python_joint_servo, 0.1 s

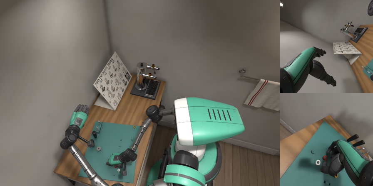R joints 59 9 -84 96 17 -83 76, 439 120 797, 0 0 -100, 99 16 0, 15, tips 18 26 107, 17 68 107, 6 43 74, -10 40 66, -22 39 60. L joints 89 30 -57 66 122 -60 -76, 643 30 1162, 42 -50 -76, 14 86 -49, 96, tips 15 12 123, 21 -106 124, 4 -106 125, -13 -107 122, -28 -104 102. Torso joints 249. Base. Camera 169 501 2084, 18 -62 -76, -95 -30 2
right.servo_j([1.036, 0.151, -1.463, 1.668, 0.304, -1.453, 1.325])
right.gripper.move(0.015)
right.move_thumb(0.018, 0.026, 0.107)
right.move_index(0.017, 0.068, 0.107)
right.move_middle(0.006, 0.043, 0.074)
right.move_ring(-0.010, 0.040, 0.066)
right.move_little(-0.022, 0.039, 0.060)
left.servo_j([1.551, 0.526, -0.997, 1.146, 2.124, -1.049, -1.322])
left.gripper.move(0.096)
left.move_thumb(0.015, 0.012, 0.123)
left.move_index(0.021, -0.106, 0.124)
left.move_middle(0.004, -0.106, 0.125)
left.move_ring(-0.013, -0.107, 0.122)
left.move_little(-0.028, -0.104, 0.102)
torso.move(0.249)
base.move(0.000, 0.000, 0.000)

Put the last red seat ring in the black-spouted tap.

right.servo_j([1.031, 0.151, -1.466, 1.661, 0.296, -1.443, 1.327])
right.move_thumb(0.017, 0.025, 0.107)
right.move_middle(0.006, 0.044, 0.074)
right.move_little(-0.021, 0.039, 0.059)
